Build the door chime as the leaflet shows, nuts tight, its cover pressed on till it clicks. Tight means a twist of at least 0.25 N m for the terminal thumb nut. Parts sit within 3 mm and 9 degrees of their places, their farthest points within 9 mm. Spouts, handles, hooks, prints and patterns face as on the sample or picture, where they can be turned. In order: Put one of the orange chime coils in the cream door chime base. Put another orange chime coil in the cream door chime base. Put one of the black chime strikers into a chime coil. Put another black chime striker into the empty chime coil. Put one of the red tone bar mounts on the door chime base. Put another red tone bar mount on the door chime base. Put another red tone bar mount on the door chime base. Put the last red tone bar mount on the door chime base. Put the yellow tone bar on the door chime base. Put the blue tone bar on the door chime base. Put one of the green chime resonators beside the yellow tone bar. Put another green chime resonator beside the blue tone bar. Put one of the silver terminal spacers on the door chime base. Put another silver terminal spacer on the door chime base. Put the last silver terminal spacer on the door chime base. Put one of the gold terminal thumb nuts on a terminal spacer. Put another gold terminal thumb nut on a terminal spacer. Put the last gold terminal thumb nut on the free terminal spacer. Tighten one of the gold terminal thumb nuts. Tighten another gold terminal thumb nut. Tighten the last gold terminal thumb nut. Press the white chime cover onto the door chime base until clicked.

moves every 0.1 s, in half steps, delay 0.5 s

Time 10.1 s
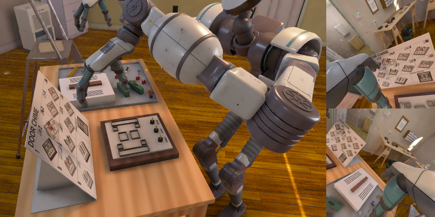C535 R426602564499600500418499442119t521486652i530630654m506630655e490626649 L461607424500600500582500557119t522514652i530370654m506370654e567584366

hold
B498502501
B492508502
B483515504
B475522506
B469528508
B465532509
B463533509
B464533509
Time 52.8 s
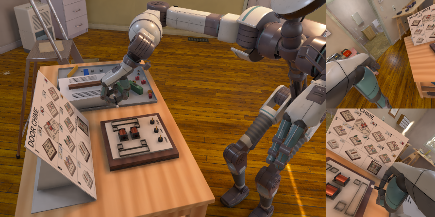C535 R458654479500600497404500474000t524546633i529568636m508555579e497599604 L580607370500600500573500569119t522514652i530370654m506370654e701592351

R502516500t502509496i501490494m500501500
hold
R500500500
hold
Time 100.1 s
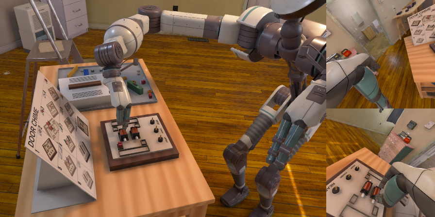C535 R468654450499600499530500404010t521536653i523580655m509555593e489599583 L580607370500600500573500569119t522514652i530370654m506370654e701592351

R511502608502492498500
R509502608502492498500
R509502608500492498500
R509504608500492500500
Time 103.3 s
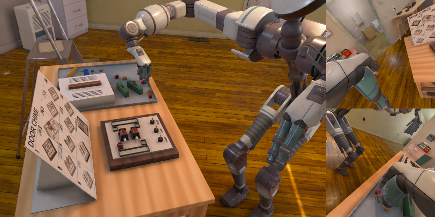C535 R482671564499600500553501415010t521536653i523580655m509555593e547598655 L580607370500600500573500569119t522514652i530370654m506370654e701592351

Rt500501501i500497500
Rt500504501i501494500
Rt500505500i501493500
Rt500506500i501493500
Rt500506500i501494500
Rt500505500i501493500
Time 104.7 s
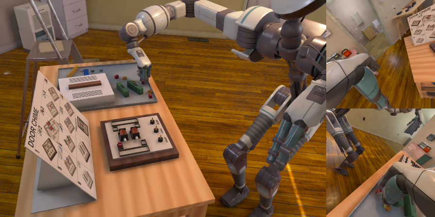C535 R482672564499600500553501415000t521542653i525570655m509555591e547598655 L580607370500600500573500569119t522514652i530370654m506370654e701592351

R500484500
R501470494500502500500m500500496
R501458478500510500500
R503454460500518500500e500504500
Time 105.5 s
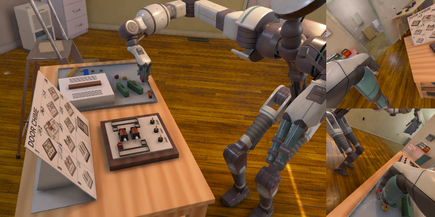C535 R482668563499600500552501415000t521543653i524571655m509555581e547598655 L580607370500600500573500569119t522514652i530370654m506370654e701592351

R505480412496540500500
R507484412496540500500
R507486412496540500500
R505488412496540501500
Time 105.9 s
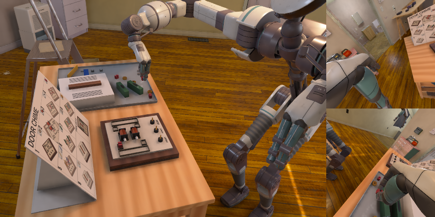C535 R482659549499600500533500406000t521543653i524571655m509556579e546598655 L580606370500600500573500569119t522514652i530370654m506370654e701592351

R505490412496540501500
R505492412498540502500
R505494412498540502500
R505494412496538501500t504512496
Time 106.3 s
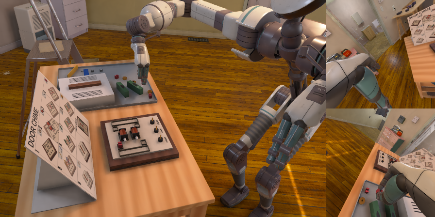C535 R483655531500600499505499400000t521543653i524571655m509556579e541597652 L580607370500600500573500569119t522514652i530370654m506370654e701592351

R505496412498538502500
R505498412498540504500
R505498412498540504500
R505498412498540504500e426508414
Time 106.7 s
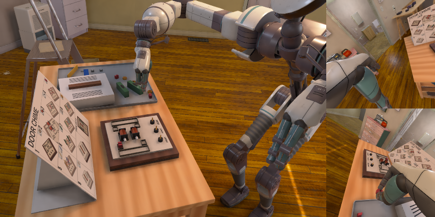C535 R484653512500600498476498403000t521543653i524571655m509556579e532597646 L580606370500600500573500569119t522514652i530370654m506370654e701592351

R505498410498540504500e423502402
R503500410498540504500
R505502412500540504500
R505502412500540504500
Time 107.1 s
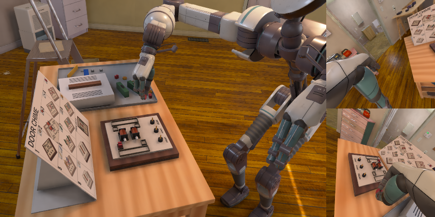C535 R486652494498600496450496414000t522543653i524571655m509556579e519599634 L580607370500600500573500569119t522514652i530370654m506370654e701592351

R505504410500540504500
R505506410500540502500t501511497
R505508410500540502500e453506355
R505512412501538504500e463506356
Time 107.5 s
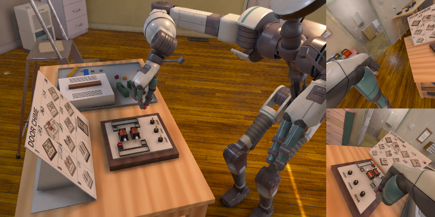C535 R487651475496600495427494431000t522543653i524571655m509556579e504600615 L580606370500600500573500569119t522514652i530370654m506370654e701592351

R504514420501536504500e474508368
R504520432501530504500
R503530460502520502500
R502532484
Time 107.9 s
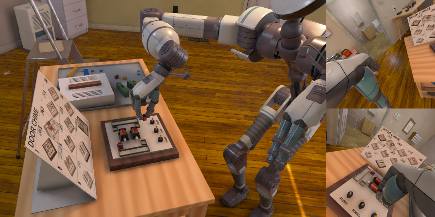C535 R488652456494600495411493455000t522543653i524571655m509556579e491603588 L580606370500600500573500569119t522514652i530370654m506370654e701592351

R498520498
R500508500
hold
hold
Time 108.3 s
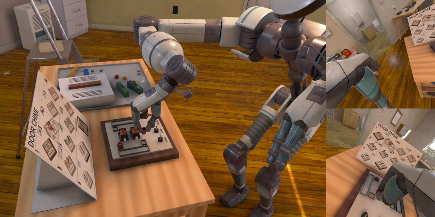C535 R489655441492600497403491477000t522543653i524571655m509556579e485605561 L580607370500600500573500569119t522514652i530370654m506370654e701592351

R500512500
R500524500
R500526500500502498500
R498520498
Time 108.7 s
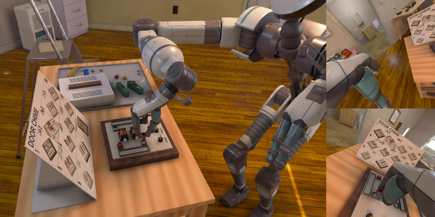C535 R489659440492600498403491479000t521543653i524571655m509556579e485607557 L580606371500600500573500569119t522514652i530370654m506370654e701592351

R500516498500500500500e500500500
R500514500
hold
R500508502
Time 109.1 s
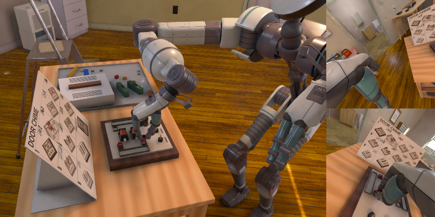C535 R489662440492600498403491479000t521543653i524571655m509556579e485609557 L580607370500600500573500569119t522514652i530370654m506370654e701592351

hold
hold
R500514500t503514496i502486495
R500522500t504517495i503483494
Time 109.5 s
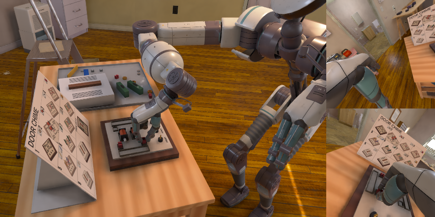C535 R489664439492600498402492480000t521543653i524570655m509556579e485609557 L580606370500600500573500569119t522514652i530370654m506370654e701592351

R500528502
R500530502i503482494
R498534500t502516495i503482493
R498538500
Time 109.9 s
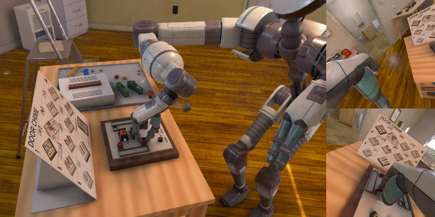C535 R489665439492600498402492480000t521543653i524570655m509556579e485609557 L580607370500600500573500569119t522514652i530370654m506370654e701592351

hold
R498536502
R498528502
R498518500
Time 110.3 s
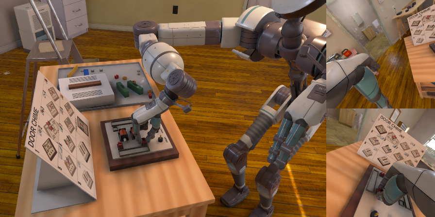C535 R489666440491600497403491480000t521544652i524571655m509556579e485610557 L580606371500600500573500569119t522514652i530370654m506370654e701592351

R498508500
R498502500
R498502500
hold
hold
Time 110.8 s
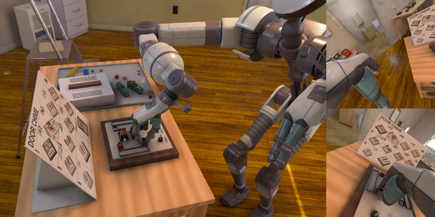C535 R489666440492600497402491480000t520544652i524571655m509556579e485611557 L580606371500600500573500569119t522514652i530370654m506370654e701592351

R500500500e500494498
R500496500e498488502
Re500496498
hold
hold
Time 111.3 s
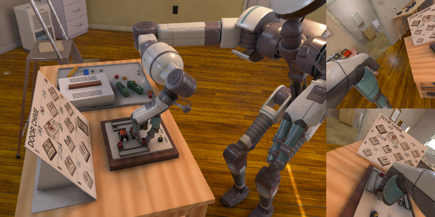C535 R489665440492600498402492480000t520544653i524571655m509556579e485611557 L580606370500600500573500569119t522514652i530370654m506370654e701592351

hold
R500498500t502513496i502487495
R500500500t501504499i501495499
Rt500499500i500501500
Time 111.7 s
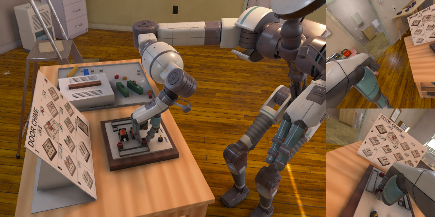C535 R489665440492600498402492480000t520543653i524571655m509556579e485610557 L580606370500600500573500569119t522514652i530370654m506370654e701592351

hold
Rt500499500i500501500
hold
Rt500497500i499503500
Rt501495500i499506499m500499503
Rt501495500m500498505
Rt501498500m500499510
Rm500501506
Rt500501500m500500504
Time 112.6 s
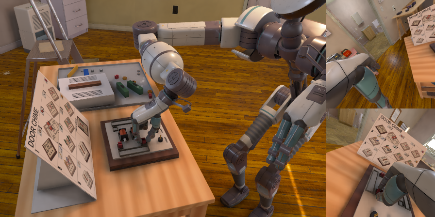C535 R489665439492600498402492480003t520541653i524573655m509556579e485610557 L580607370500600500573500569119t522514652i530370654m506370654e701592351

Rm500500503
Rm500500503
Rm500500503
Rt500499500i500501500m500500503
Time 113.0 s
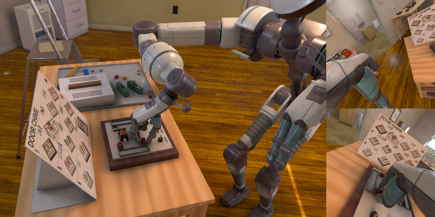C535 R489665440492600498402492480009t521537653i523579654m509554586e485610557 L580607370500600500573500569119t522514652i530370654m506370654e701592351

R500488502
R497470506
R493458525500504500500
R486458551500510500500e503476541
R477464576500516498500e506476563
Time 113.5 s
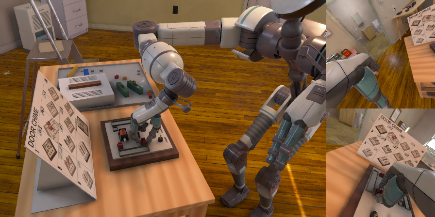C535 R489665440492600498402492480009t521537653i523579654m509554591e485610557 L580607370500600500573500569119t522514652i530370654m506370654e701592351

R472470593500518498500e510478582
R471478601500518498500e515486589
R471482601502518498500e519490589
R469486601502520498500e523492588
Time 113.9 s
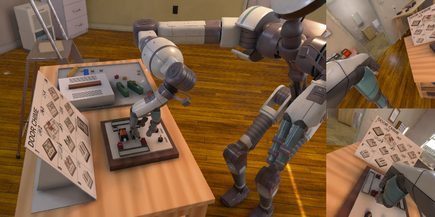C535 R488659443492600498402492481010t521536653i523580654m509554592e485608559 L580607370500600500573500569119t522514652i530370654m506370654e701592351

R469488603502520498500e529490592
R469492603500520498500e533492589
R469492603500520498500e537492591
R469496603502520498500e540496587
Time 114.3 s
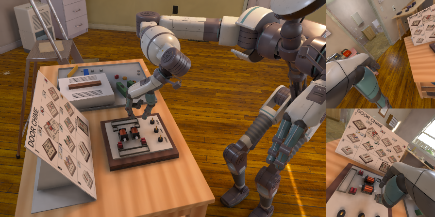C535 R482653463493600498400493494010t521536653i523580654m509554592e487604576 L580607370500600500573500569119t522514652i530370654m506370654e701593351

R469496603502520498500e544494586
R471498603500520498500e548494585
R471498603500520498500e550494581
R469500603500520498500e553492577
